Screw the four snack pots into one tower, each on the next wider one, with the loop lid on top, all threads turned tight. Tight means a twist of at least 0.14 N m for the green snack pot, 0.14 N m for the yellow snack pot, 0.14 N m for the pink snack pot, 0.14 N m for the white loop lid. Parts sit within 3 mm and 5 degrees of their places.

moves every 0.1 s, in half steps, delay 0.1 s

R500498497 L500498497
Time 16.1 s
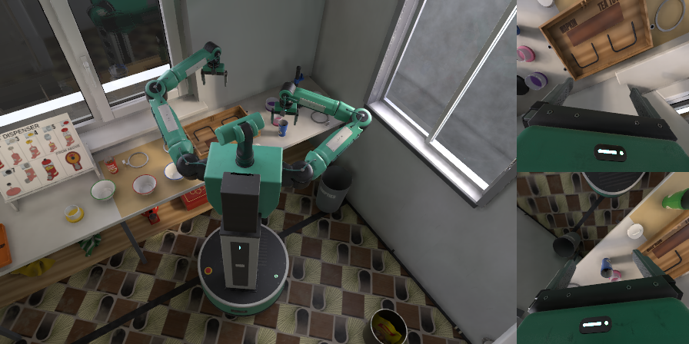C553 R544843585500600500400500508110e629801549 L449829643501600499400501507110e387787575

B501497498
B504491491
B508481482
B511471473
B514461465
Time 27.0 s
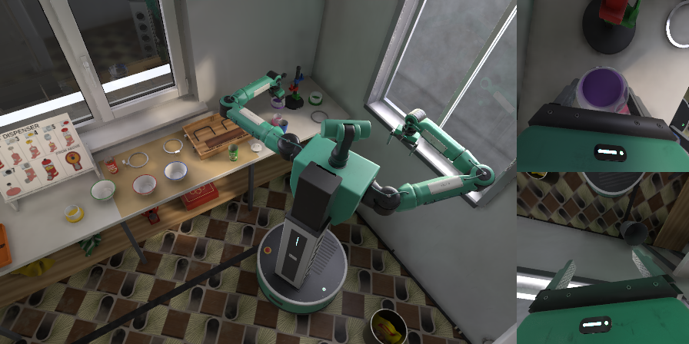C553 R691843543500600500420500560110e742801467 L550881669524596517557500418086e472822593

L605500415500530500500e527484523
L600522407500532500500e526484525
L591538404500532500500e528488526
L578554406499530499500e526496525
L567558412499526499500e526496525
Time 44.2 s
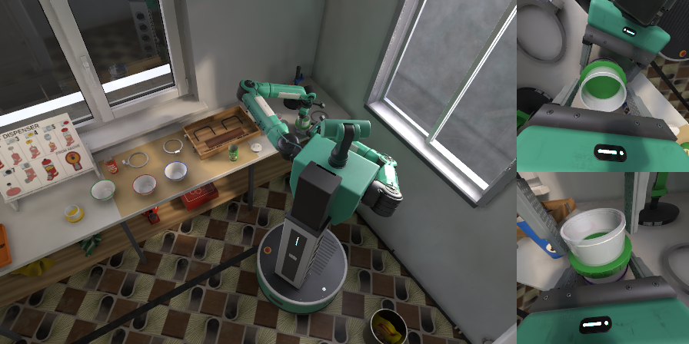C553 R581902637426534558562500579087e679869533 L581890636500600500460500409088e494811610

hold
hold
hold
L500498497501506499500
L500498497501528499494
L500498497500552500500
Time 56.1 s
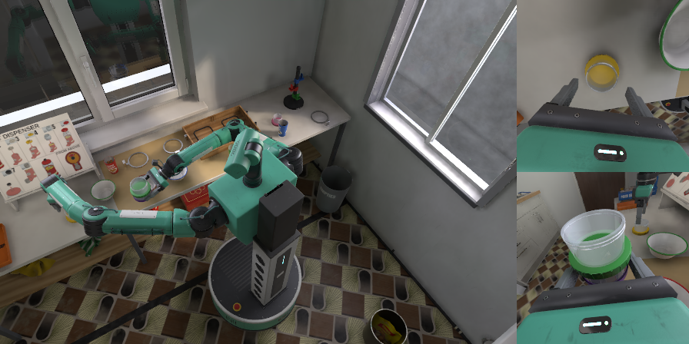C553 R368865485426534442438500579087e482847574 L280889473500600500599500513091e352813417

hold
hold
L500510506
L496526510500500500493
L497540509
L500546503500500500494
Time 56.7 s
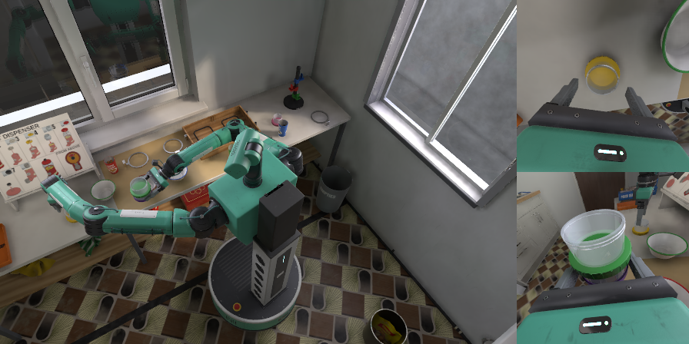C553 R368865485426534442438500579087e482847574 L279892474500600500599500513084e352816420

L503540500
L503528500
L503512500
hold
hold
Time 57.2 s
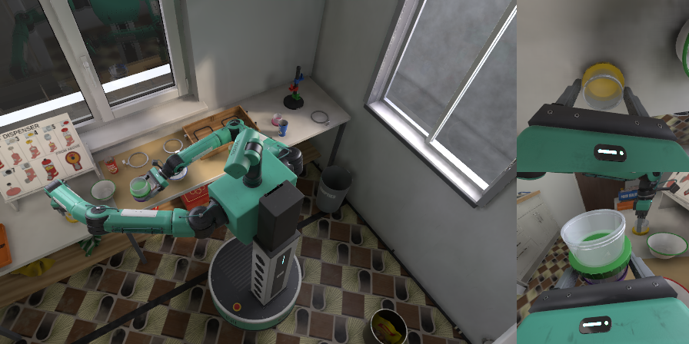C553 R368865485426534442438500579087e482847574 L278901475500600500599500513080e352819422

L504496498500500500481
hold
hold
hold
hold
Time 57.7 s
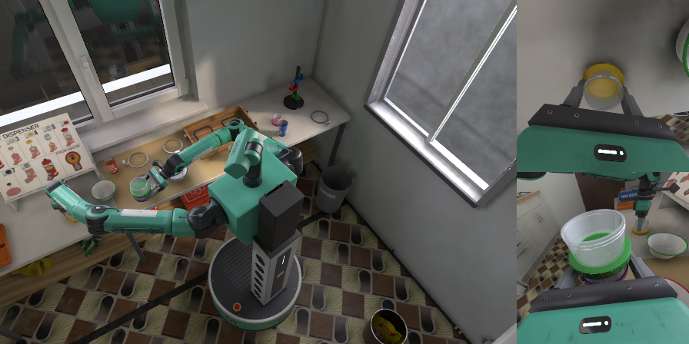C553 R368865485426534442438500579087e482847574 L278901475500600500599500513065e352819422

L503496500500500500496
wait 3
L504476498
L506450500
L511422500e503464491
L524406504e507450481
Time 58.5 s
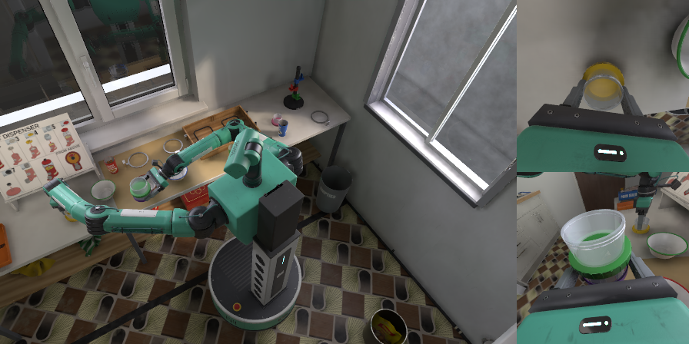C553 R368865485426534442438500579087e482847574 L279895475500600500599500513065e352815420

L555408509e506456459
L587420516500500500500e508472439
L605434520
L611442523
L604450521
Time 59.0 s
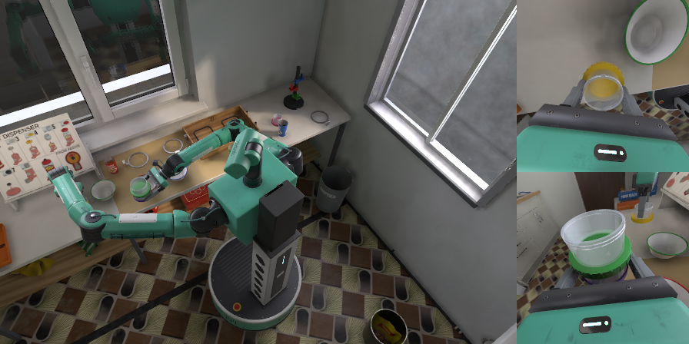C553 R368865485426534442438500579087e482847574 L297874479499600500599501513065e355806404

L590458519
L567468514
L547478509
L526488505
hold
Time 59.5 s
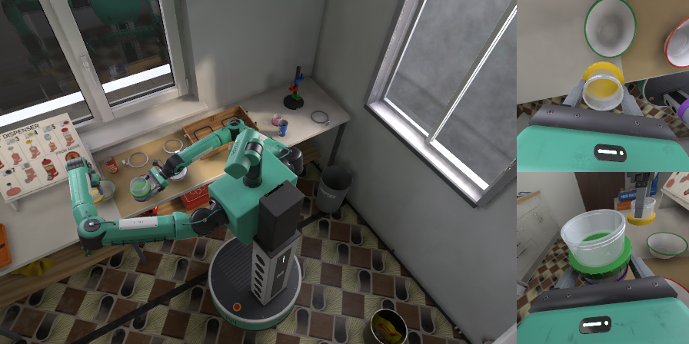C553 R368865485426534442438500579087e482847574 L314866483500600500599500513065e356804399

hold
hold
B500499498
B500496492
B500491484
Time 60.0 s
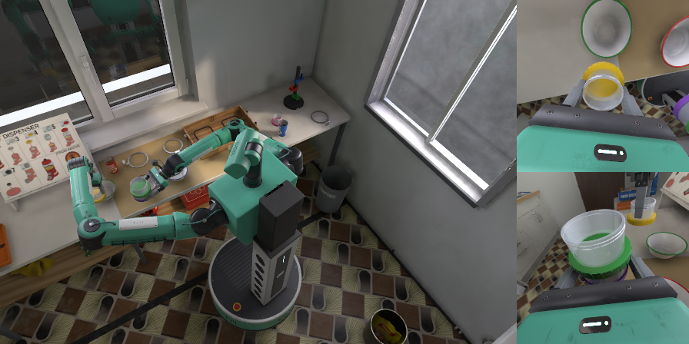C553 R369865486426534443439500579087e484847575 L315866485500600500599500512065e356804401

B499486474
B499480465
B499476456
B499472449
B498468441
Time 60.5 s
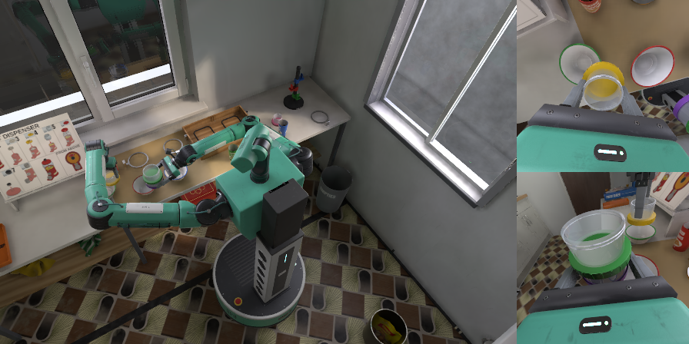C553 R384865512418534453450500587087e510847583 L331866517500600500600500498065e360804429

B498464435
B497461429
B497459424
L503496497501500501500 B497457420
B497455417
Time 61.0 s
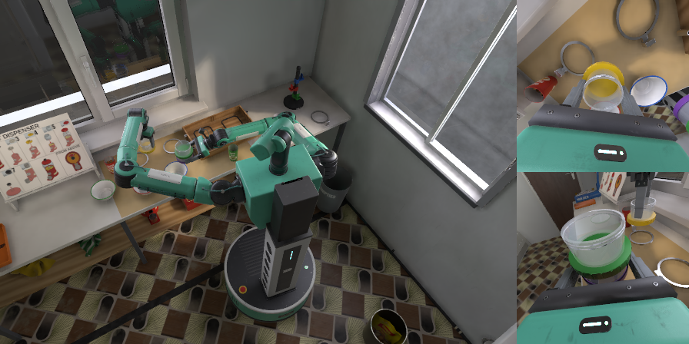C553 R422865553409534476474500597087e562847590 L372866572500600500596500473065e377804479

B496454415
B496453415
B496454415
B496454416
B496456417
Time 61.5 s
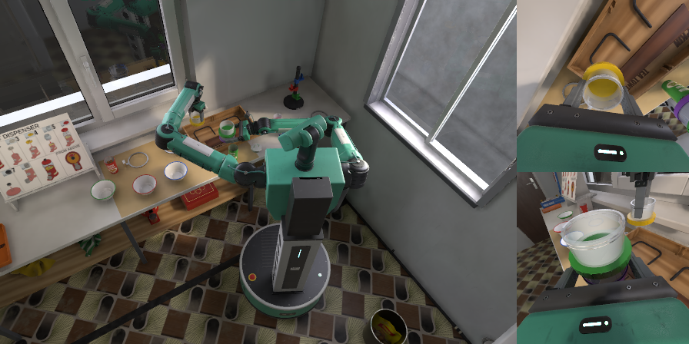C553 R479865588406534505505500600087e623847580 L437866621500600500583500445065e413804531

B497457421
B497459425
B497462431
B497466436
B498469443
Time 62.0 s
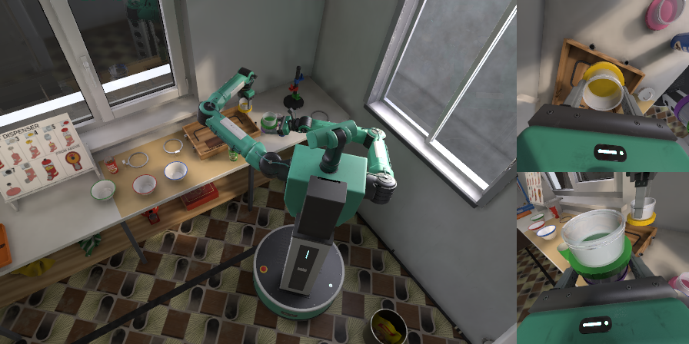C553 R534865602411534529531500595087e671847557 L502866645500600500566500425065e456804564

B499473451
B499478459
B499483467
B500487476
B500492485
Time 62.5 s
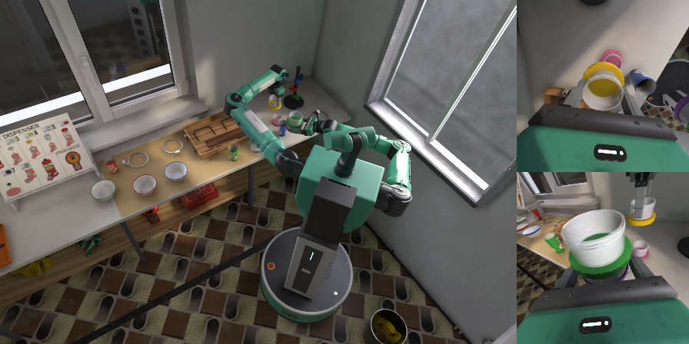C553 R564865604416534542544500590087e693847540 L539866651500600500554500416065e482804577

hold
hold
hold
hold
hold
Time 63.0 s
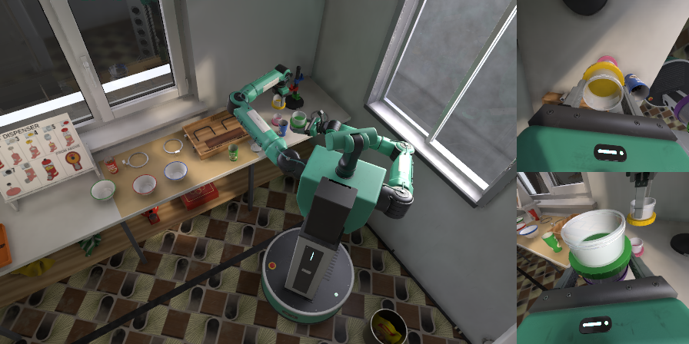C553 R566865604416534542545500589087e695847538 L541866651500600500554500416065e484804578

R507514510500502500500 L503496497
R513536527500504500500
R520560546500506500500
R526572560500508500500
R529578571501512501500e475512506
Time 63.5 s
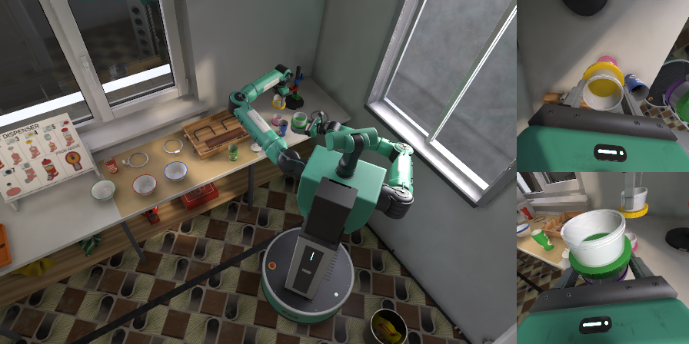C553 R570876613418534545548500588087e693850538 L541866652500600500554500416065e484804578

R530578578501514501500e466520506
R526568586500516500500e452538504
R522560590500520500500e441552501
R506552569
R494546541500508500500
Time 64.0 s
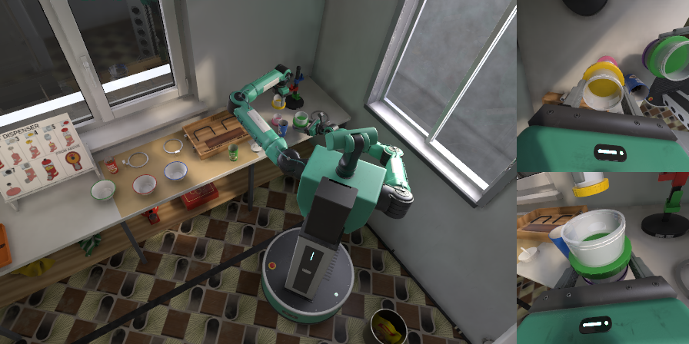C553 R575894635424534556559500581087e681860538 L541866652500600500554500416065e484804578

R492536517
R497524503
R501518496
R501512496
R501506496
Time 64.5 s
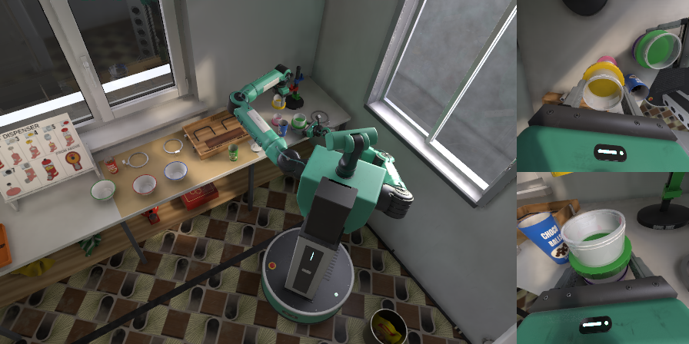C553 R574902637425534557560500580087e676867536 L542866651500600500554500416065e484804578

hold
R500500494500500500500
hold
hold
L510496493500478500500
L521494487500450500500
